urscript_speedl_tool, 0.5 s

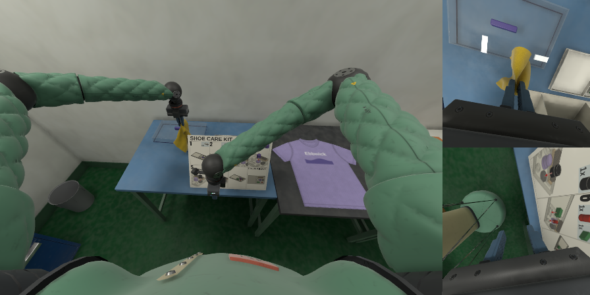R -26 649 298, 0 100 0, 8 0 100, 45. L -239 573 691, 0 100 0, 100 0 -5, 8. Base. Head 0 48. Camera 772, 0 75 66, 100 0 0

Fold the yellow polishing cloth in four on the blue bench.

speedl(in_tool([0.033, 0.007, -0.020, 0.01, 0.05, -0.03]), a=5) # right
rq_move(151) # right
speedl(in_tool([-0.037, -0.049, -0.111, 0.01, 0.00, 0.05]), a=5) # left
rq_move(242) # left
set_base([0.000, 0.000, 0.000])
set_head([0.00, 0.00])
